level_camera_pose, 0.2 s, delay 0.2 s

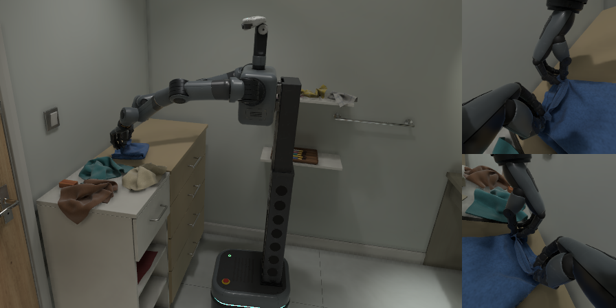R -541 720 1901, 8 100 -4, -83 4 -56, 0, tips 16 44 123, 25 62 124, 6 60 125, -13 56 121. L -538 719 1786, 8 100 4, 85 -5 -52, 0, tips 18 -44 121, 25 -59 124, 6 -58 124, -13 -54 120. Base. Camera 1735, 2 38 92, 100 -5 0
R365680725508600496417504444000t500500500i500500500m500500500r500500500 L365680697508600504585495448000t500500500i500500500m500500500r500500500 B500500500

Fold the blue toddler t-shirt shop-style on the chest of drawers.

R362683725508600497417504445000t503518492i499492498m500492497 L363683696508600503585495448000t501490496i499511496m500504498
